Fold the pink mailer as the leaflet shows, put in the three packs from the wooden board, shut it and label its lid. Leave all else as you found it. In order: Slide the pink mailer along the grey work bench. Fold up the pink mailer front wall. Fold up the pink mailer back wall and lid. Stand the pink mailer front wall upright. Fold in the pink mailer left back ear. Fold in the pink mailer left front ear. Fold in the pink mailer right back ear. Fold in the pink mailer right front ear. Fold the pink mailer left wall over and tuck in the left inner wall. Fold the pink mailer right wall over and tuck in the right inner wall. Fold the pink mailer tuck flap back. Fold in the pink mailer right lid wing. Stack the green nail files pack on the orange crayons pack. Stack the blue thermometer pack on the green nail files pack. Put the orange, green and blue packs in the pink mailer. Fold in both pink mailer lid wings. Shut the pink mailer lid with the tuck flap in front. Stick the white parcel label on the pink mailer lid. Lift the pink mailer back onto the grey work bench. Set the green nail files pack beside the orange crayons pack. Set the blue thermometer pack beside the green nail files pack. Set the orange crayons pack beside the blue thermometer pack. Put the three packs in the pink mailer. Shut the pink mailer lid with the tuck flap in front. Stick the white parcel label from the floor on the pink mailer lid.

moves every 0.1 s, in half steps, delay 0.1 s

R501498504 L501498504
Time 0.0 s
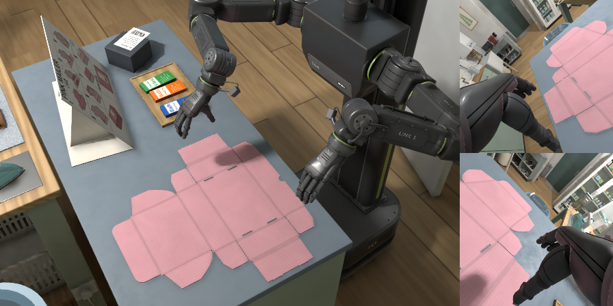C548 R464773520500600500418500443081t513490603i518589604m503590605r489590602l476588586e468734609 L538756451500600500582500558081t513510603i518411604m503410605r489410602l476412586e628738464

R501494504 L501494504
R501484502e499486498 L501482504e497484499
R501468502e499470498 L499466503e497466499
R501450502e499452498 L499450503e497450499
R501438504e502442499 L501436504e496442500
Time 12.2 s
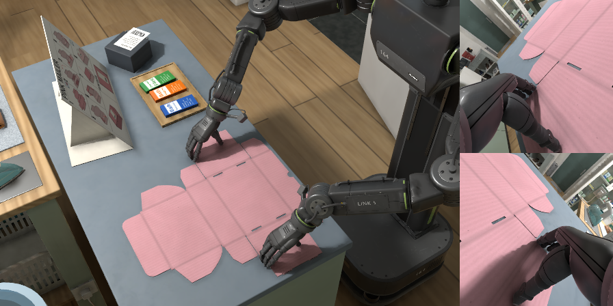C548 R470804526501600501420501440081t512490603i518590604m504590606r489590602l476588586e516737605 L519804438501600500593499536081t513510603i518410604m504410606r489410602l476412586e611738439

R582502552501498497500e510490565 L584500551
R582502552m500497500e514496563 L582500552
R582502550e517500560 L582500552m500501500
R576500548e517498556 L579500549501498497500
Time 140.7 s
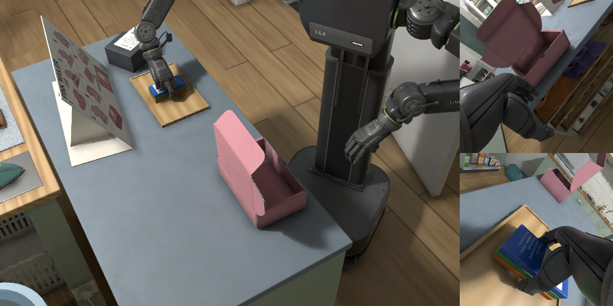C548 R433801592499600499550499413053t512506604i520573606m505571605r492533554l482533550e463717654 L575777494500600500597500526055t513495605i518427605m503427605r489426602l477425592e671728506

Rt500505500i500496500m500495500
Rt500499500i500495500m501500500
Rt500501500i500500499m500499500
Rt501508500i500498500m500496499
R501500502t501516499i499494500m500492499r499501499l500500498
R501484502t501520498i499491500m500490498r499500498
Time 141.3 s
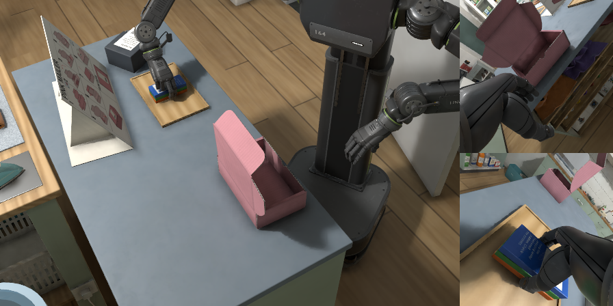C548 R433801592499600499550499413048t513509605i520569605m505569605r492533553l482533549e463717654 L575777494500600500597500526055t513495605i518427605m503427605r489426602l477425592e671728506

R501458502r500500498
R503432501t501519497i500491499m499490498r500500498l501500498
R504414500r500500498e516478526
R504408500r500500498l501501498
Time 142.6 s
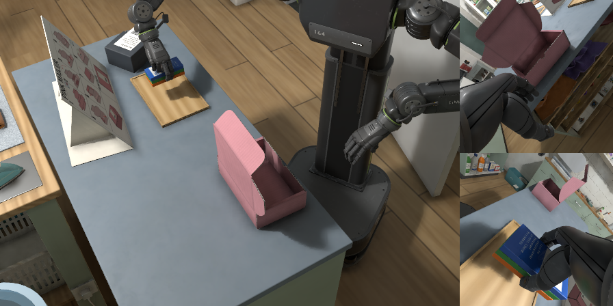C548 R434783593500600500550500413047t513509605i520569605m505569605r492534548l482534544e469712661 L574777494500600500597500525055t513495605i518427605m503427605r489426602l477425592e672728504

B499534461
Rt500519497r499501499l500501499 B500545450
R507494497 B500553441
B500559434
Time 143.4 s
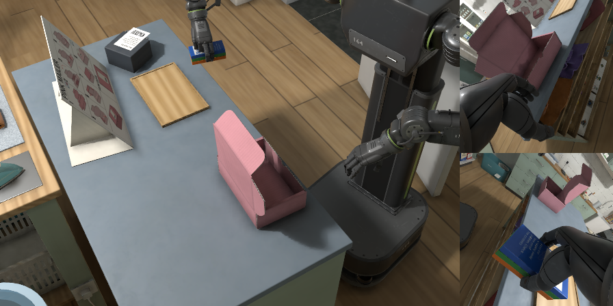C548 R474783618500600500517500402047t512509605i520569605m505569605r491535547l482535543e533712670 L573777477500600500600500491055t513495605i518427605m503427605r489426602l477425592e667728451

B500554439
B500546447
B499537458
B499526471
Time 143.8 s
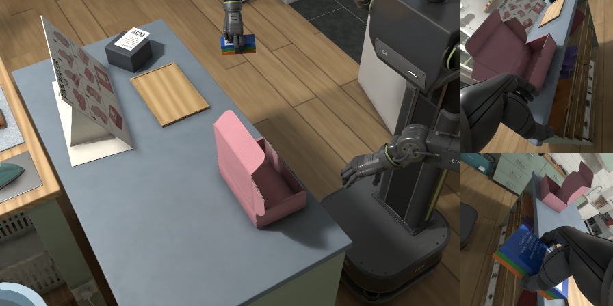C548 R497782624500600501500501400047t512509605i520569605m505569605r491535547l482535543e562712666 L570777469500600500596500474055t513495605i518427605m503427605r489426602l477425592e659728429

B500514484
hold
hold
hold
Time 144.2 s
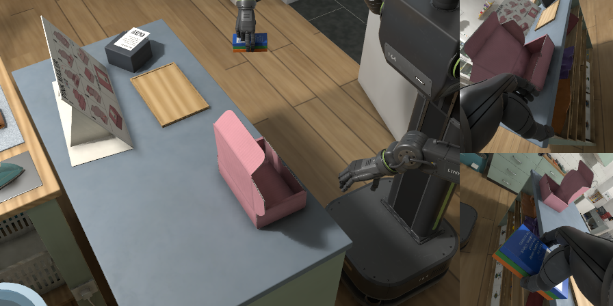C548 R503782626500600501496501400047t512509605i520569605m505569605r491535547l482535543e567712665 L569777467500600500595500470055t513495605i518427605m503427605r489426602l477425592e656728425

hold
hold
hold
hold
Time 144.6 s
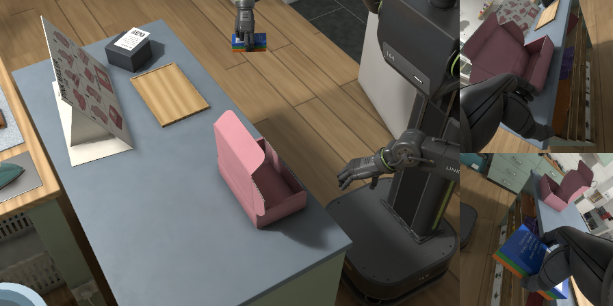C548 R502783626500600500496500400047t512509605i520569605m505569605r491535547l482535543e567712665 L569777468500600500595500470055t513495605i518427605m503427605r489426602l477425592e657728425

hold
R511494457500504500500 L490498495500510500500t500497500i500504500m500503500r500503500l500503500
R523490410500506500500 L480498488500520500500t500492500i500509500m500508500r500508500l500508500
R531486374500508500500 L471500481501528502500t500488500i500513500m500512500r500512500l500511500
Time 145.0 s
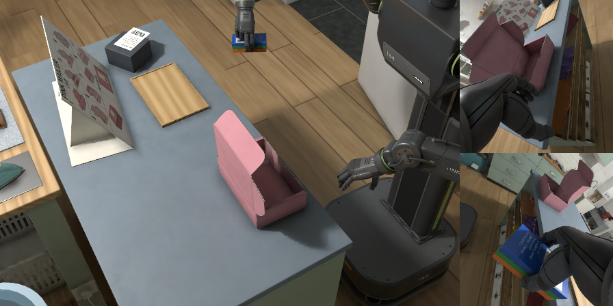C548 R503782623500600500495500400047t512509605i520569605m505569605r491535547l482535543e567712665 L568777467500600500594500467052t513493605i518429605m503428605r490428602l477427592e655728425

R533484365498510501500 L466500479501530504500t500489500i500512500m500512500r500512500l500511500
R533482363498510501500 L463500478501530504500t500490500i500512500m500512500r500512500l500511500
R533482365498510501500 L464498480504530505500t500490500i500507500m500510500r500510500l500510500
R533484365498510501500 L463498476506524510500t500492500i500505500m500505500r500505500l500505500
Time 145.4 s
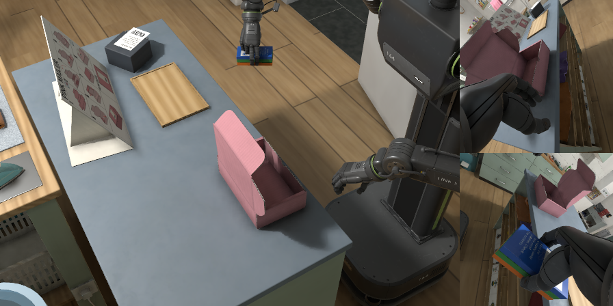C548 R508780600500600501489501401047t512509605i520569605m505569605r491535547l482535543e563713664 L562777464499600501587501451024t513480605i518444605m503444605r489443602l477442592e650730425

R531484364498512501500 L459500473511516517500t500496500i500503500m500503500r500504500l500503500
R530486362498516501500 L458500469515510522500t500500499i500501500r500502500
R525486361498518501500 L457500467518508525500t500495498i499503499m501503499
R521488361496524501500 L459500467518506525500t500498500i500501500m500501500
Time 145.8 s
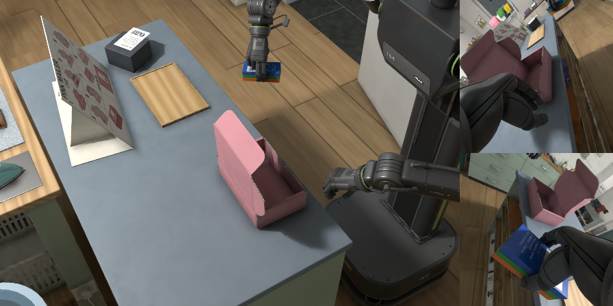C548 R512778577501600501482502402047t512509605i520569605m505569605r491535547l482535543e554720659 L554777460491599508581512443014t513475604i518448605m503448605r489448602l477446592e648732425

R517490361496528501500 L460500468517504528500t500496500i500502500m500501500
R512492360496534501500e416570410 L460502468517502528500t501492498i500504499m500502499
R508494362499538503500e414566394 L460500468517502528500t500501500i500499500m500499500
R506496360499542503500 L460502468518502525500
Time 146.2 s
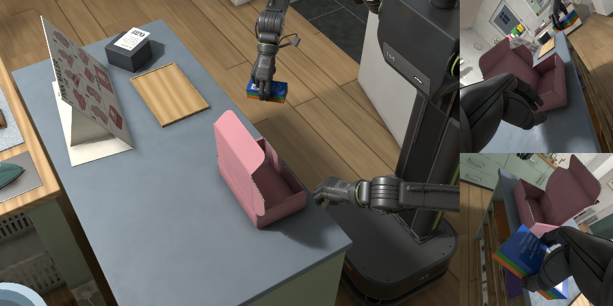C548 R515777554501600500466501406047t512509605i520569605m505569605r491535547l482535543e540732645 L546777454476595519576531443005t513468603i518451604m503450604r490448602l477446592e646736426

R504496361499544503500 L460502468518502525500
R501496360498546501500 L461502470518502525500
R501496360498546501500e439528343 L461502470519502527500
R499500361500546500500e445498337 L459502471517500528500
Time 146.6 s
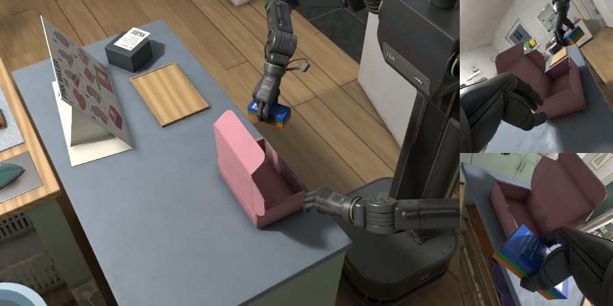C548 R515777530501600500443501418047t512509604i520569605m505569605r491535547l482535543e528742621 L538777449463588530569548446012t513473604i518448605m503448605r490448602l477446592e642743428

R496506364501546502500e453468336 L457504472516496526500
R485518368501544504500e466456341 L457506472516492526500
R475532375501542504500e481452346 L456508474516490524500
R467548386499540503500e495456356 L456508476514486525500
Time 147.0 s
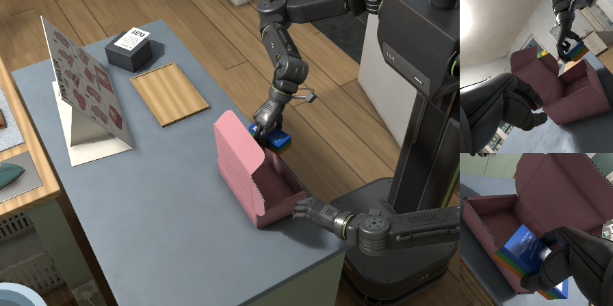C548 R513779506501600500424501436047t512509604i520569605m505569605r491535547l482535543e521736594 L530778444450578538562563453012t513473604i518448605m503448605r490448602l477446592e636751431

R464562402499536503500e509466368 L455508479513484523500e463556536
R470576434499528503500e516494404 L455510479513482523500e463560542
R481584467499520503500e519520439 L455510479512480521500e457556545
R493580492 L452510480512480519500e448546544
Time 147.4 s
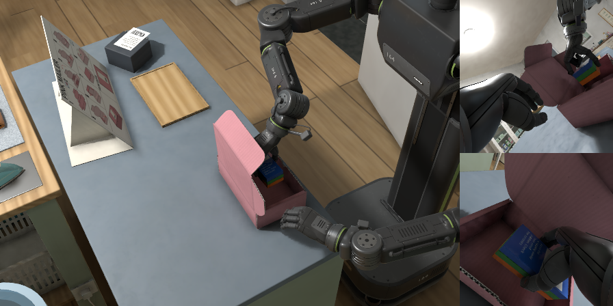C548 R508790490501600500412501452047t512509604i520569605m505569605r491535547l482535543e522734576 L522779440437567539556574464012t513473604i518448605m503448605r490448602l477446592e630760438

R497568503501506502500 L444508483509482518500e438534544
R500552504 L436508484508486514500e420520544
R500540504 L432506486506490510500e412502539
R500524504 L450502492
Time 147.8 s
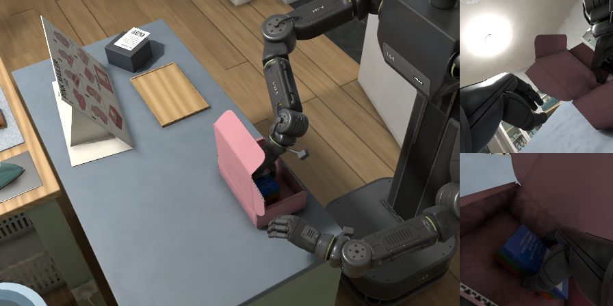C548 R507801489500600500411500455047t512509604i520569605m505569605r491535547l482535543e524738574 L512780436427558537551582474012t513473604i518448605m503448605r490448602l477446592e618765445

L471498498501496504500
hold
Rt502519497m500490498r500501500
hold
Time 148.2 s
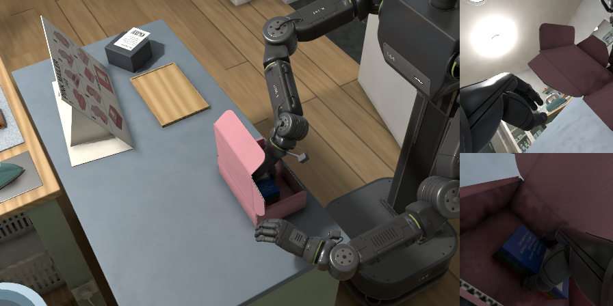C548 R507803489499600500411499455047t512509604i520568605m505568605r491535546l482535543e524739574 L507781435425555536550583476012t513473604i518448605m503448605r490448602l477446592e614764446

hold
hold
hold
L500498504
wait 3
R500510504 L495498521
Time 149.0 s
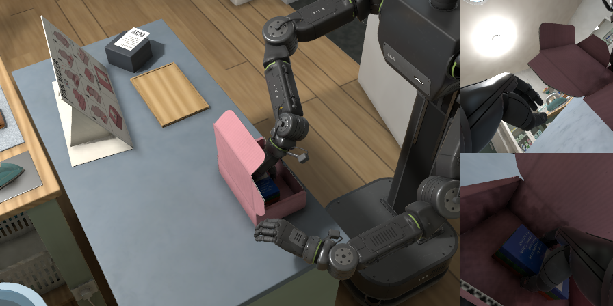C548 R507803489499600500411499455047t512509604i520568605m505568605r491535546l482535543e524739574 L507781435425555536550583476012t513473604i518448605m503448605r490448602l477446592e614764446

R500512504 L491498538500498500500
L496498551
L507498551
L521498548
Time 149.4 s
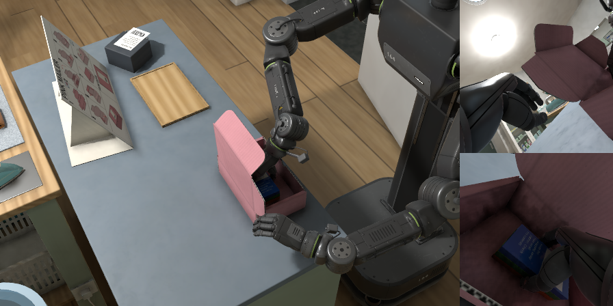C548 R507803489499600500411499455047t512509604i520568605m505568605r491535546l482535543e524739574 L506780441425556535550583477012t513473604i518448605m503448605r490448602l477446592e617767447

R501512504 L529500547
L529500553
L526500556i501498501
L518500557i501498501
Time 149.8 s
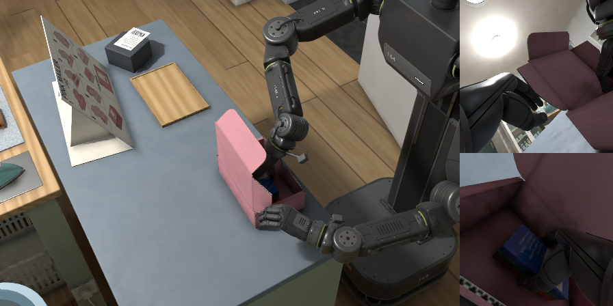C548 R507803489499600500411499455047t512509604i520568605m505568605r492535546l482535543e524739574 L511780448424555535550583477011t513473604i517450605m503448605r490448602l477446592e625771447

L512502558e525506499
L505500556e515504501
L499500558
L490498557i500497501
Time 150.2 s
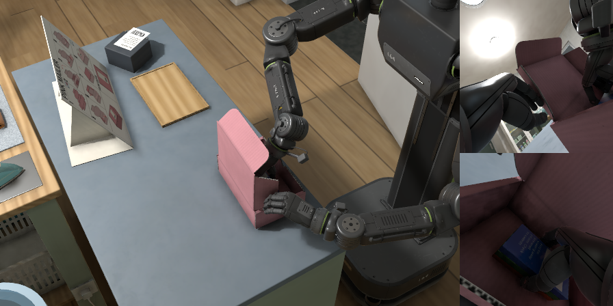C548 R507803489499600500411499455047t512509604i520568605m505568605r492535546l482535543e524739574 L513780457424555535551583477011t513473604i518450605m503448605r490448602l477446592e629772448

L482498554i500496501
L475500551
L469500542
L475498529
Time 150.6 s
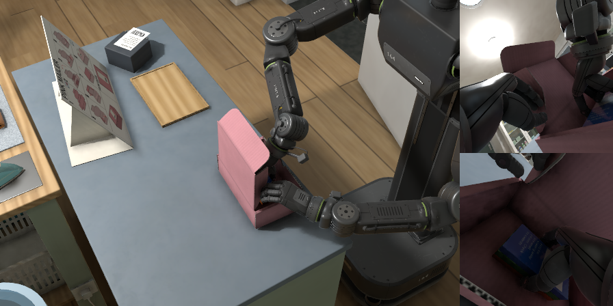C548 R507803489499600500411499455047t512509604i520568605m505568605r492535546l482535543e524739573 L510780466425555535550583477012t513473604i517448605m503449605r490448602l477446592e626774450

Li501498500
L494500507i500501500
Lm500499501
Li500502499r500498500
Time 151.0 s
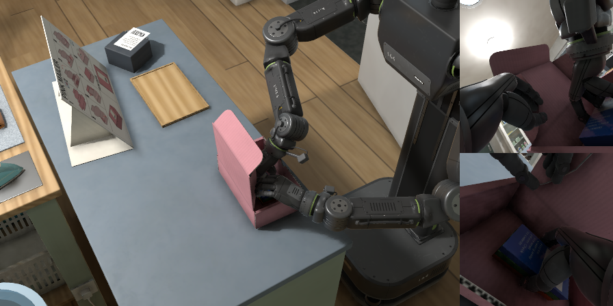C548 R507803489499600500411499455047t512509604i520568605m505568605r492535546l482535543e525739573 L508780468424555535550583477012t513473604i518447606m503449605r490449602l477446592e625774451

Lm500499501
Li500501500m500498501
Rt500510499i500496500m500495499 L507500491t500506501i500494501m501491501r500491501l500494500
Rt499500500i500499500m500499500 L521500470499502498500t500512500i500488500m501484500r500484500l500491500
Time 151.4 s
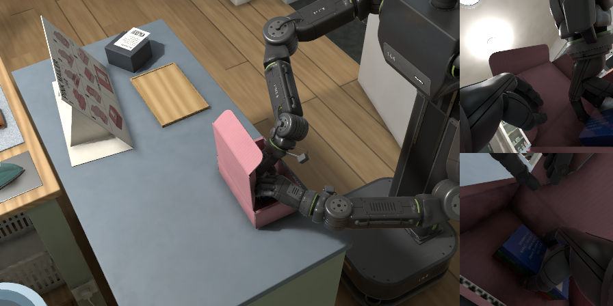C548 R507803489499600500411499455047t512509604i520568605m505568605r492535546l482535543e525739573 L508780468424555535550583477012t513473604i518448605m503449605r490448602l477446592e625774451

R503510503t500499500i500501500m500501500 L532498449499504498500t500516500i500484500m501477499r500478499l500486500
Rt500499500i500502500m500501500 L537498436t500518500i500483500m501474498r500485500l500483499
Rt500498500i500502500m500502500 L535494431500502500500t500518500i500481500m500477498r500486500l500484498e522486479
Rt500497500i500503500m500503500 L531490432t500515500i500482499m499489500r500491500l500489497e517484478
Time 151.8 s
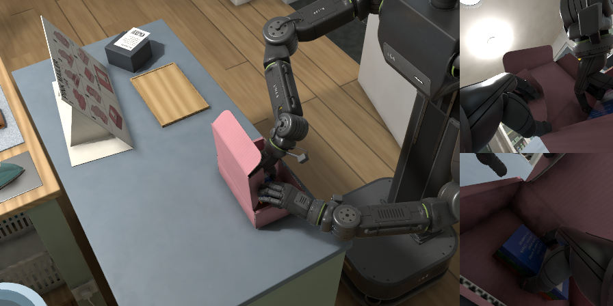C548 R507803489499600500411499455051t512506604i520571605m505570605r492535546l482535543e524739573 L513780458426556536550583476059t513494605i518427606m505419604r490425602l477425591e629772448

R502492506t500493500i500508500m500508500r500499502l500499503 L525484443501502502500t500509500i499485498m499499501r500493500e512484480
R500458506t500491500i500510500m500511500r500499506 L518476459501504504500i500495499l500496498e505486485
R498424511499498498500r500499506l501498505 L514468475502504506500i500502500l500499500e500488489
R496400519499494498500r500499507 L510464487503504507500i500504501e497490493
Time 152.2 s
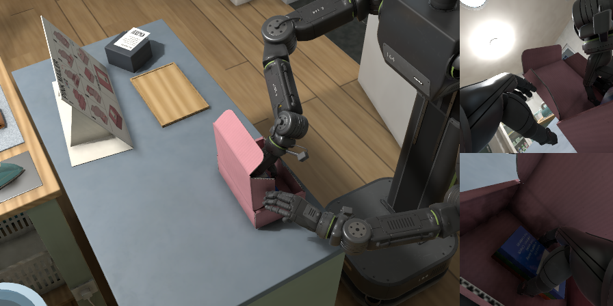C548 R507799489500600500411500455068t512499604i520580605m505579605r492534550l481534545e524738574 L516778450425555538549584476075t513503605i518414605m504417605r490418602l477419589e631770445

R500404534500484500500r500500504l500500502 L509464495503506507500i500503501l500500501
R505426552500470500500r500500502l500500501 L507466495502506506500l499499499
R508446564500458500500r500500501l500500501 L504468494504506505500i500501500
R508458570499452498500 L503470497504506505500
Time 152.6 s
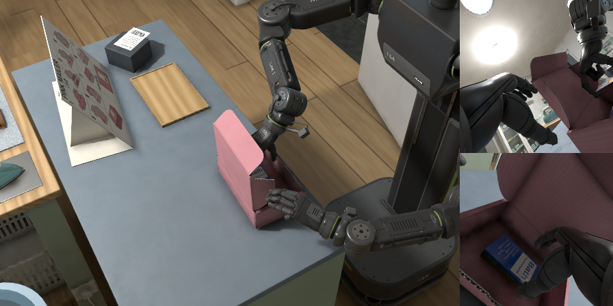C548 R507784496499600500418499443073t512497604i520581605m505582605r492534555l482533549e520729586 L518771448425551541545586476073t513503605i518418606m504418605r490418602l477420590e631768443

R507462572499450498500l500500501 L502468499506504504500e488500502
R503464574498450501500 L501468502505504502500e485502506
R495466571494452502500 L497470503505504502500
R486466568491452504500 L496472506505506502500
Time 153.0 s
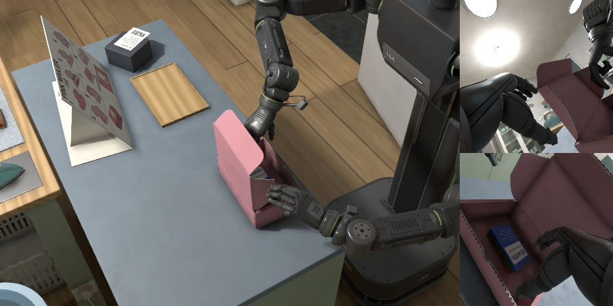C548 R508778507499600499435498424073t512497604i520581605m505582605r492534556l482533549e519725598 L518766448425548545543587477073t513503605i518418605m504418605r490418602l477421590e630768444

R476470565488452502500 L494474507507504502500
R470470565486452503500 L493476509506504500500
R467470564484454504500 L491478510508504499500
R466470562483454507500 L492480512
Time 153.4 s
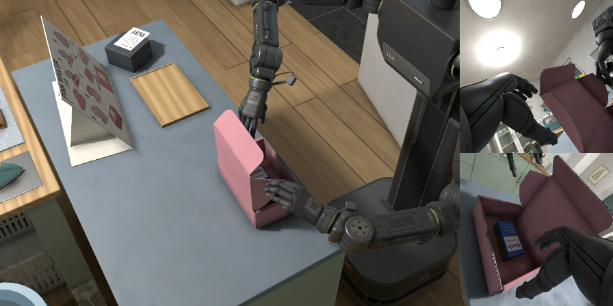C548 R504773517498600492459492409073t512497604i520581605m505582605r492534556l482533549e522723615 L516762449426546549542588479073t513503605i518418605m504418605r490418602l477421590e628768444

R466470561483454507500 L490482513507504497500
R466470561482456505500 L490484513507502497500
R463470555478458504500 L490484513507502497500
R462468545472462505500 L490484513506502498500
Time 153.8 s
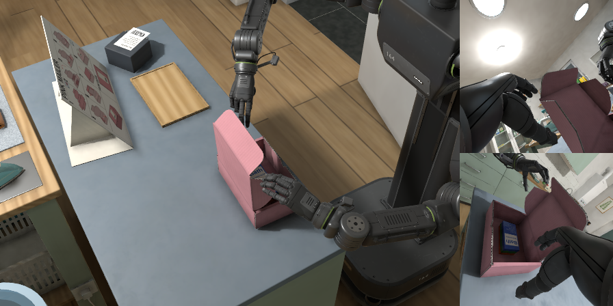C548 R497768528499598480488480403073t512497604i520581605m505582605r492534556l482533549e527723628 L514759452428545552543589483073t513503605i518418605m504418605r490418602l477421590e625767444

R460468530465470505500 L490484513506504498500
R463470514458480503500 L492484512507504497500
R462472502453488501500 L491484510
R464474495450492498500 L492484512508502499500
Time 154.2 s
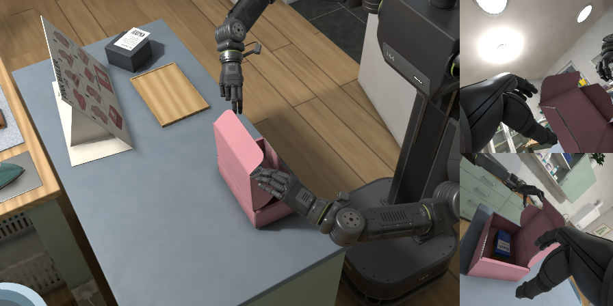C548 R490762531501591459502459409073t512497604i520581605m505582605r492534556l482533549e529729631 L512756454429544555544589485073t513503605i518418605m504418605r490418602l477421590e623766444

R464474490450494498500 L490484513508502499500
R465476488450494498500 L490484513507504497500
R467478483451498495500e505576464 L491486510506502498500
R473482476452502493500e508588454
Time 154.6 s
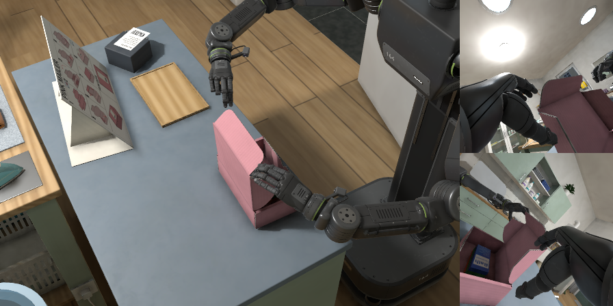C548 R484757529505575434504434425073t512497604i520581605m505582605r492534556l482533549e530739628 L510754456431543558545589488073t513503605i518418605m504418605r490418602l477421590e620765444

R482486464454508488500e512592448
R488490453457514482500e519592443
R495494444459516477500e523590437
R498496441460518475500e529592431
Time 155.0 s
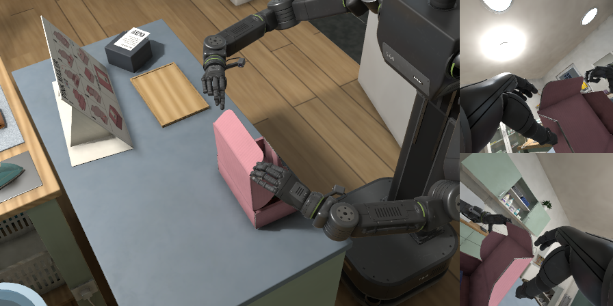C548 R481755522506558419496419442073t512497604i520581605m505582605r492534556l482533549e531750622 L510753456431543558545589489073t513503605i518418605m504418605r490418602l477421590e620765444

R500498451468516478500e527576438
R501498470e520548458
hold
hold
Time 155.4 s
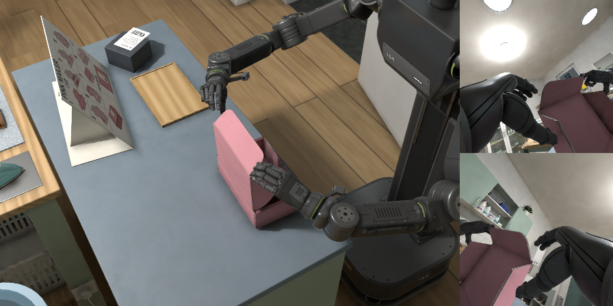C548 R480754514504543410482412457073t512497604i520581605m505582605r492534556l482533549e536763612 L510754456431543558545589489073t513503605i518418605m504418605r490418602l477421590e620765444

hold
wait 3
L504498500
hold
hold
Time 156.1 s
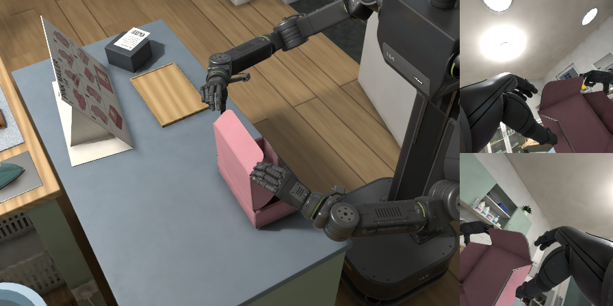C548 R480754514504543410482412457073t512497604i520581605m505582605r492534556l482533549e536764612 L510754456431543558545589489073t513503605i518418605m504418605r490418602l477421590e620765444

hold
R508498493 L498498507
R512498482 L493498516
R516498475e504514477 L490498523500502500500
R515500473 L489500526
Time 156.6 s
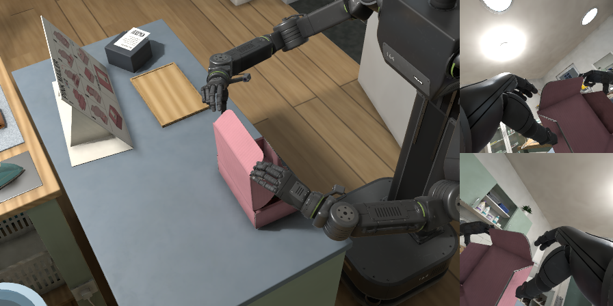C548 R481754512504543410482412457073t512497604i520581605m505582605r492534556l482533549e536764610 L509753457431543558545589489073t513503605i518418605m504418605r490418602l477421590e619765445

R517500472 L489500528
R518500474498502501500 L492502529499500503500
R521500477497502503500t501501500 L502504527497500508500e497510510
R524502484496502506500 L515508527492500514500
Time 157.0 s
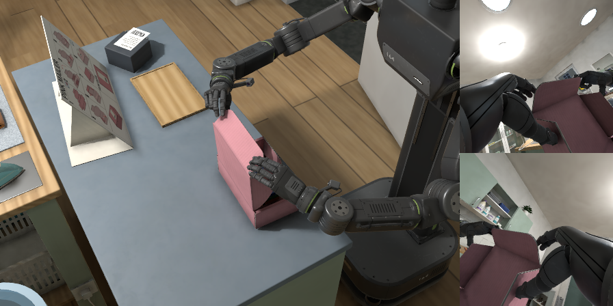C548 R484754508504543410482411457073t512496604i520581605m505582605r492534556l482533549e537767608 L507754461431542559544589488073t513503605i518418605m504418605r490418602l477421590e618766446

R533508496492500514500 L527512524491500521500
R539514506491500521500 L535516523489500526500t501499500
R545520517485500527500 L542522525486500529500
R549524522483500533500t501501501 L544526524484500532500
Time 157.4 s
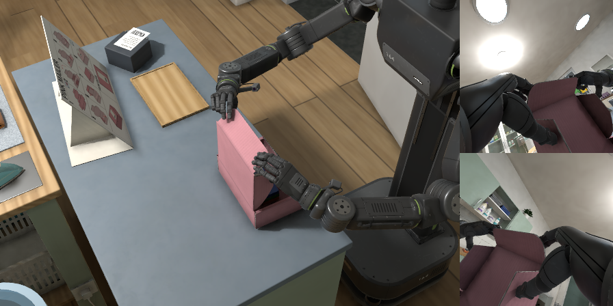C548 R488755507501540408488409460072t512497604i520581605m505582605r492534556l482533549e540770608 L510756465427538557536592484072t512503605i518418605m504418605r490418602l477421590e621770448

R550530524481500535500 L545532523484500532500t501500499
R548536524482500537500 L545536521485500534500
R545540523482498537500t501500500e550538491 L543540518484500532500e520532535
R542544525483498534500e546532493 L541540516486502529500t501501500i500502500
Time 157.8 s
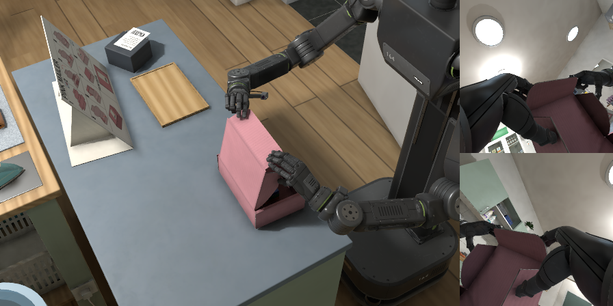C548 R496761511492529405509405470072t513498605i520582605m505582605r492534556l482533549e552780607 L518761469420528553516595474072t513502604i517417605m504418605r490418602l477421590e627779457

R540546525484498530500e541528495 L541542512487502527500
R534546527488500524500 L538540509490502523500l500497499
R525532520491500516500 L528530506493500516500i500502501
Ri501498500 Lt500500501
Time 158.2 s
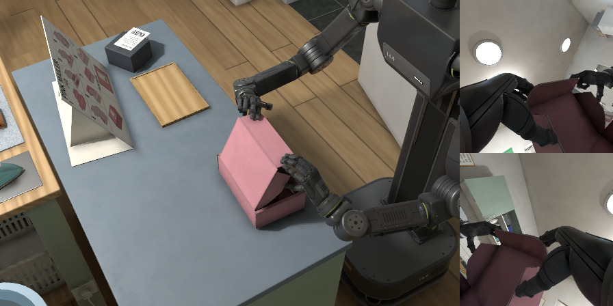C548 R503768515488519403525406478073t513497605i520583605m505582605r492534556l482533549e558784607 L525768470416519552501594467073t513503604i517418605m504418605r490418602l477419590e630783461

Rt500499500 Li501502501
Ri501497501
hold
Ri500497501 Li500501500m500501500r500502500l500501501
